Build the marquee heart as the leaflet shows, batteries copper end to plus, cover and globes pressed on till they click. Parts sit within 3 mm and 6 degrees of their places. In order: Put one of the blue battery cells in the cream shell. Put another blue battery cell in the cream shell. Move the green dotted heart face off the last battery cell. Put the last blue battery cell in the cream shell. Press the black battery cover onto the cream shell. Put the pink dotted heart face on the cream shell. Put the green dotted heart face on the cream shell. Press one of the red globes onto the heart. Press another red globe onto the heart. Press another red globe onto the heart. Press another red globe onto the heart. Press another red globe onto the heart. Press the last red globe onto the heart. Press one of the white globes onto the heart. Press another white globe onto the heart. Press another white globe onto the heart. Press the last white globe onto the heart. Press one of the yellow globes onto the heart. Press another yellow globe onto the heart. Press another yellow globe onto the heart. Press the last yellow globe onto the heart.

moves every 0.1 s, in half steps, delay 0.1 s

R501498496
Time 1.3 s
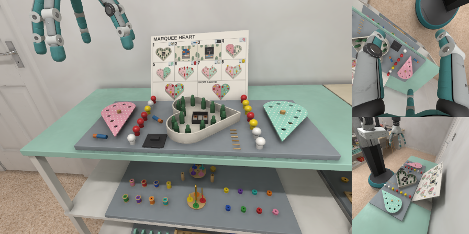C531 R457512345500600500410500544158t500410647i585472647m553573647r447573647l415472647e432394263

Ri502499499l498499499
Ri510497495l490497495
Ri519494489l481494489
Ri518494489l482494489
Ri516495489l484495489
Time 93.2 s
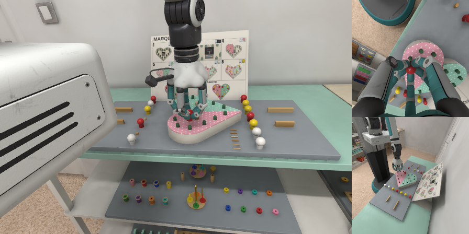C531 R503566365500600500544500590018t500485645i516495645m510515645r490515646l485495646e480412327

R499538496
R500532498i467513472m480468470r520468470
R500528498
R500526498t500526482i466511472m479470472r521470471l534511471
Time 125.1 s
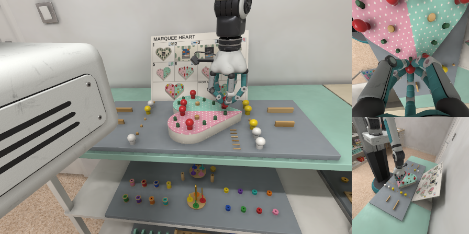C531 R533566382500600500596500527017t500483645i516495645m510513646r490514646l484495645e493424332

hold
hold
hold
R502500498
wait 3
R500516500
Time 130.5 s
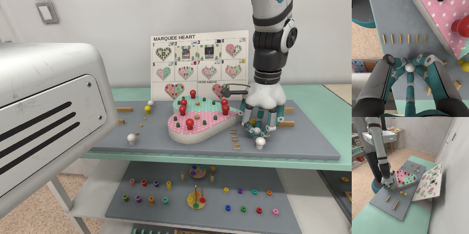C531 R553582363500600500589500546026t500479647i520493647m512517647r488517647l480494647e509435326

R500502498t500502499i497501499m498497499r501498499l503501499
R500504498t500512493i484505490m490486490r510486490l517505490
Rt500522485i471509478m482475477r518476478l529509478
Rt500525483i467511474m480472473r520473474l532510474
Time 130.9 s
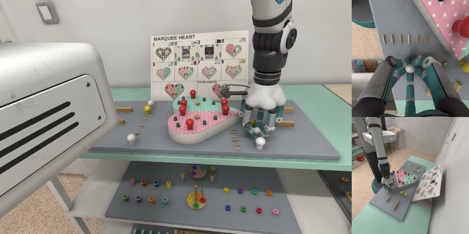C531 R553583363500600500589500546020t500482647i518494647m510514647r489514647l483495647e509435327

Rt500526482i466511472m479470471r521471472l534511472
Rt500527481i465511471m478470470r521471471l534512471
Rr522471471
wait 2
R498472500
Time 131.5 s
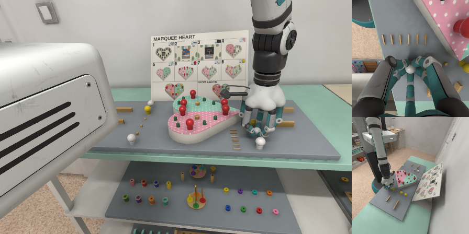C531 R553583362500600500589500546017t500483646i517495646m510514646r490513646l485495646e509435327

R494442501
R476418504500496500500
R456412506500490502500
R431428512500486502500
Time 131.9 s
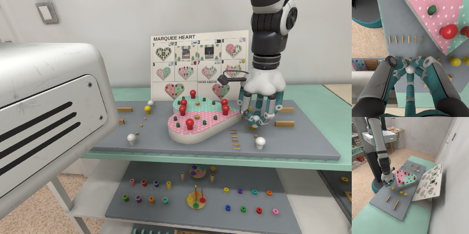C531 R549571363500600500588500548017t500483646i517495646m510514646r490513646l485495646e505428324

R409454515500482500500
R396480519500480500500i464510471
R396494519500480500500
R405502516500480502500
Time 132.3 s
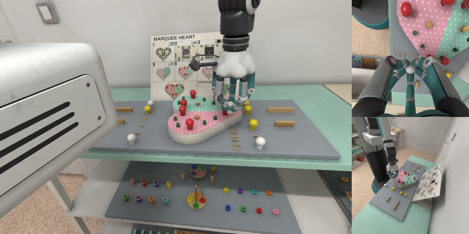C531 R533562367501600500581499558017t500483646i517495646m510514646r490513646l485495646e492416323

R421506514500484502500
R449512508500490502500
R474516502
R492510499500498500500
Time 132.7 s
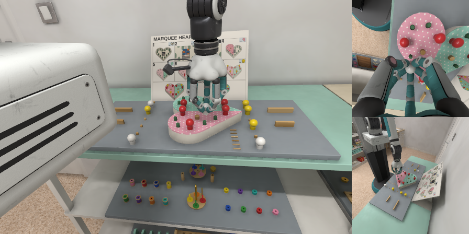C531 R515565370500600500574500567017t500483646i516495646m510514646r490513646l485495646e485414327

hold
hold
hold
R502516498
R502534498
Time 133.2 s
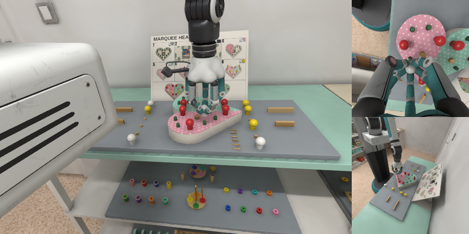C531 R515565370500600500573500568017t500483646i516495646m510514646r490513646l485495646e485415328

R502540498
R500534498
R499528496
R500524498i464509471
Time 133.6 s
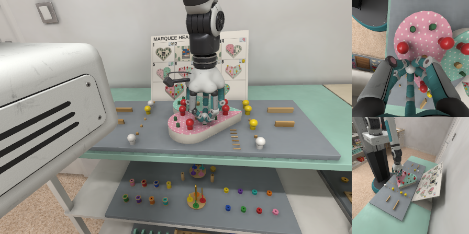C531 R515573370500600500573500568017t500483646i516495646m510514646r490513645l485495646e488420332

R500524498i465511471l535511471
R500522498500500500500
R500510498
R500500498
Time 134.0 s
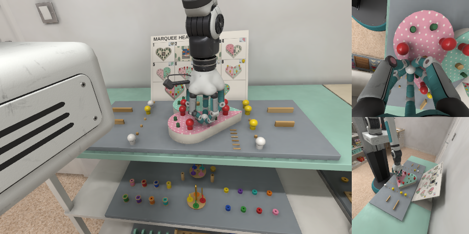C531 R515574370501600500573499568017t500483646i516495645m510513646r490513645l485495645e488420332

R500494498
R500488498
hold
R500490498
